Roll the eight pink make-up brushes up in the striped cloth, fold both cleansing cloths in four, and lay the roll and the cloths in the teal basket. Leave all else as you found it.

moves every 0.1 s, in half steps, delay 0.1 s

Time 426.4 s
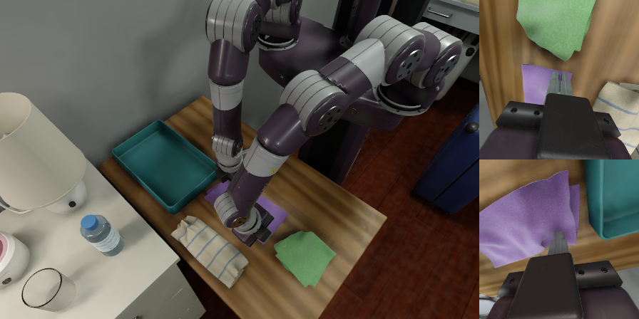C553 R492693371504599509437496577000e496568381 L515692328536593513434535433005e530584344

R496498525507498499500
R496498525505500498500
R496498525505500498500
R496498525505500498500
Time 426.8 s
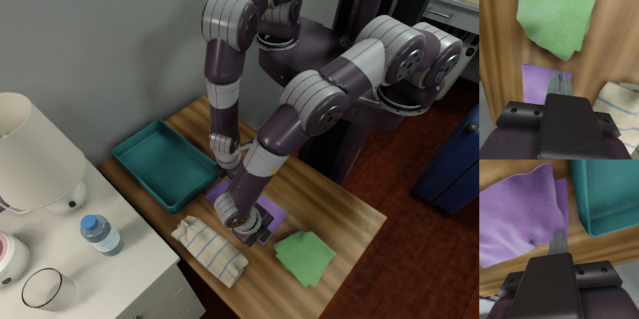C553 R491693377506599514436493577000e494568382 L515692328536593513434535433005e530584344

R496494525505500498500
R497490523504500500500
R498486517
R499480511
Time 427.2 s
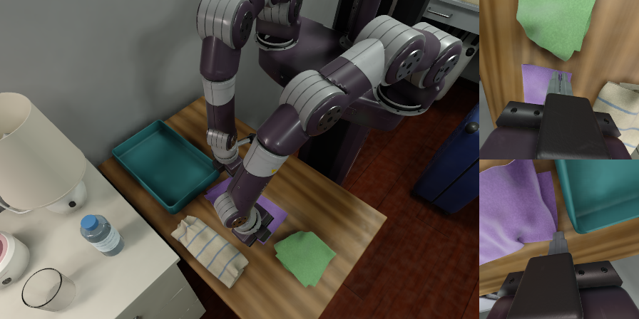C553 R490692381506598517436491576000e493567383 L515692328536593513434535433005e530584344

R501476507
R503476508
R501478507
R500478509
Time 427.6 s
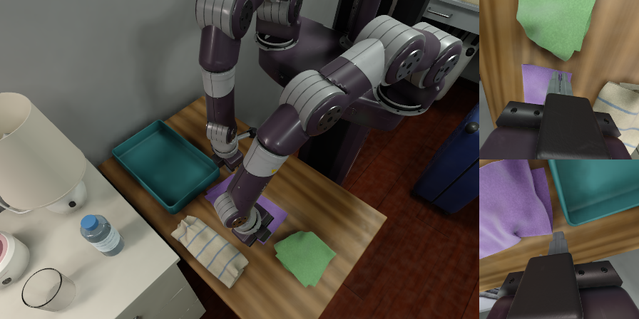C553 R490687383506598517436491576000e493562385 L515692328536593513434535433005e530584344

R501480507
R502486505
R501492503
hold
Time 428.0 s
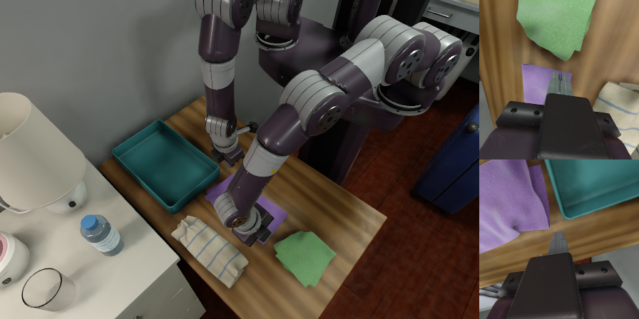C553 R490684384506598517436491576000e493559386 L515692328536593512434535433005e530584344

hold
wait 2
L502498501502500501517
hold
L502498501500500500500
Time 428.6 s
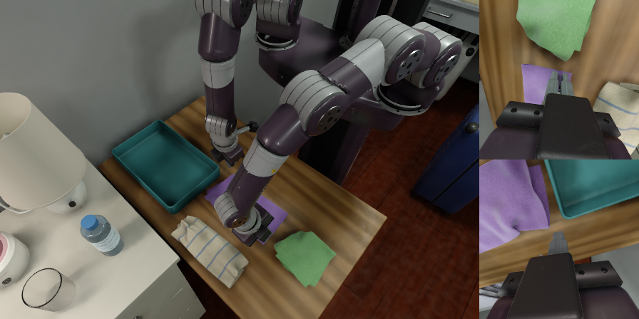C553 R490684384506598517436491576000e493559386 L515692328536593513434535434022e530584343

hold
L501498503
hold
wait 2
R503498499 L500492496499502506500
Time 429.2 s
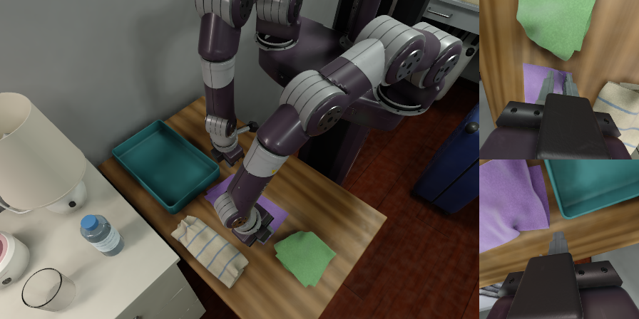C553 R490684384506598517436491576000e493559386 L515692328536593513434535434022e530584343

R504498497500498500500 L498484490501504512500
R505500494497498501500 L498474490503514517500
R505500489497498501500 L500466491504524520500
R505498489497498501500 L501464494504528518500
